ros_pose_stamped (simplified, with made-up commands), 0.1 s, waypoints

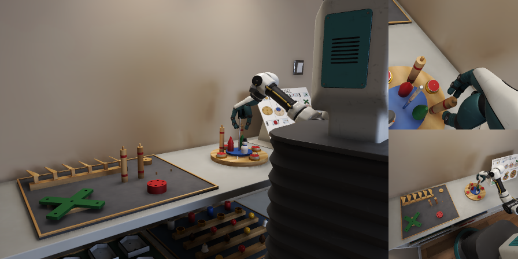R 549 -312 946, -1 3 -100, 99 16 0, 32, tips 14 23 124, 24 70 125, 6 71 125, -10 40 64, -22 40 55. Base. Camera -259 782 1205, 70 -69 -20, -70 -71 0
pose: {position: {x: 0.5488, y: -0.3117, z: 0.9456}, orientation: {x: -0.647, y: -0.763, z: -0.010, w: 0.013}}
gripper: {position: 0.0320}
thumb: {thumb_x: 0.0144, thumb_y: 0.0233, thumb_z: 0.1243}
index: {index_x: 0.0236, index_y: 0.0701, index_z: 0.1254}
middle: {middle_x: 0.0064, middle_y: 0.0706, middle_z: 0.1255}
ring: {ring_x: -0.0096, ring_y: 0.0398, ring_z: 0.0643}
little: {little_x: -0.0215, little_y: 0.0400, little_z: 0.0555}
base: {forward: 0.0000, left: 0.0000, turn_left: 0.000}

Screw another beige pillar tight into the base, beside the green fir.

pose: {position: {x: 0.5492, y: -0.3131, z: 0.9434}, orientation: {x: -0.602, y: -0.776, z: -0.111, w: 0.150}}
gripper: {position: 0.0316}
thumb: {thumb_x: 0.0144, thumb_y: 0.0231, thumb_z: 0.1243}
index: {index_x: 0.0236, index_y: 0.0702, index_z: 0.1254}
middle: {middle_x: 0.0064, middle_y: 0.0712, middle_z: 0.1255}
ring: {ring_x: -0.0099, ring_y: 0.0401, ring_z: 0.0658}
little: {little_x: -0.0217, little_y: 0.0396, little_z: 0.0589}
base: {forward: 0.0001, left: -0.0002, turn_left: -0.001}
